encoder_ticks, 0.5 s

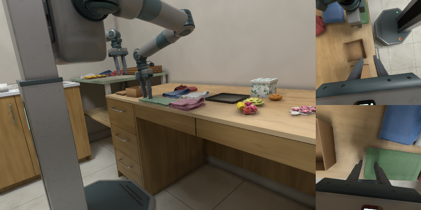R joints 84 -5 -111 96 82 -77 104, 446 112 746, 0 -13 -99, 0 -99 13, 46. L joints 79 77 -83 133 93 -79 -35, 416 338 900, 0 -21 -98, -100 0 0, 40. Torso joints 667. Base. Camera -209 -832 962, 59 77 -23, 78 -62 -9
2999,1990,782,3146,2985,1169,3232,46,2952,2922,1103,3560,3103,1144,1651,40,667,0,0,2048

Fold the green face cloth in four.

3002,1983,773,3137,3000,1145,3226,33,2952,2922,1103,3560,3103,1143,1651,40,667,0,0,2048
